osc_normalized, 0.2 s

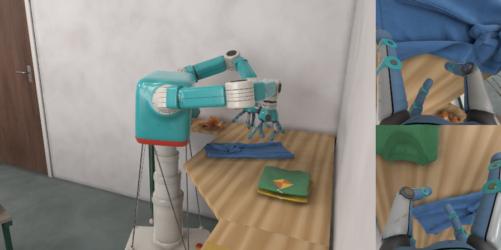R 461 -205 147, 0 -1 -100, -53 85 0, 35, tips 0 -24 123, 96 0 108, 0 24 123, -93 0 111. L 429 63 118, 0 0 -100, -42 -91 0, 34, tips 0 24 123, 92 0 112, 0 -24 123, -96 0 108. Base. Camera 197 -1480 564, -6 96 -28, 100 6 0

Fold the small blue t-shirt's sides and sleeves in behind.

[0.000, 0.000, 0.000, 0.000, 0.000, 0.000, 0.44, 0.000, 0.000, 0.000, 0.000, 0.000, 0.000, 0.000, 0.000, 0.000, 0.000, 0.000, 0.000, 0.229, 0.121, -0.030, 0.003, 0.006, 0.177, 0.46, 0.000, 0.000, 0.000, 0.000, 0.000, 0.000, 0.000, 0.000, 0.000, 0.000, 0.000, 0.000, 0.000, 0.000, 0.000]
